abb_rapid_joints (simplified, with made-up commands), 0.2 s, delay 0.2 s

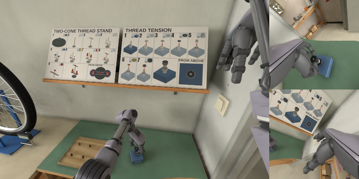R joints 119 -20 32 -3 -114 18, 592 -59 611, 0 0 -100, 100 0 0, 96, tips 15 -12 123, 26 105 124, 5 106 125, -16 106 122, -40 102 103. L joints 69 4 33 39 -105 -91, 659 219 69, 0 0 -100, 10 99 0, 10, tips 16 -29 108, 22 -61 110, 5 -45 63, -12 -43 56, -28 -40 51. Torso joints 561. Base. Head 25 25. Camera 243 40 688, 82 39 -43, 43 -90 0
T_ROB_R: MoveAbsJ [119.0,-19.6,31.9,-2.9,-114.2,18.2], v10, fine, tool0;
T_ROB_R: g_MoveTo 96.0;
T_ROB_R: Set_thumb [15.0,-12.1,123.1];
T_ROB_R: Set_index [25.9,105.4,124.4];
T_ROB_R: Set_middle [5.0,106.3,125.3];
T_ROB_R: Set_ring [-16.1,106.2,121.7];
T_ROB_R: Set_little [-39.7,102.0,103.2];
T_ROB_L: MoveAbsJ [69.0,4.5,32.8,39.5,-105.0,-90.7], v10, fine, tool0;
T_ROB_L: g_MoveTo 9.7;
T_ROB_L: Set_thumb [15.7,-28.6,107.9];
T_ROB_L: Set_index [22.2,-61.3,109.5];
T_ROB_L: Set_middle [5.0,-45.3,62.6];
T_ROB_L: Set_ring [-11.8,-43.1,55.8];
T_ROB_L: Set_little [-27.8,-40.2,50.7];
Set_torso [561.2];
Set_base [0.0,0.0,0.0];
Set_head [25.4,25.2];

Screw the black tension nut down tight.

T_ROB_L: MoveAbsJ [69.1,4.4,32.5,39.4,-105.0,-90.9], v10, fine, tool0;
T_ROB_L: g_MoveTo 12.7;
T_ROB_L: Set_thumb [15.5,-25.0,108.1];
T_ROB_L: Set_index [22.2,-63.7,109.0];
T_ROB_L: Set_middle [5.0,-44.6,63.1];
T_ROB_L: Set_ring [-11.7,-43.2,55.8];
T_ROB_L: Set_little [-27.4,-39.5,51.2];
Set_base [0.1,0.0,0.0];
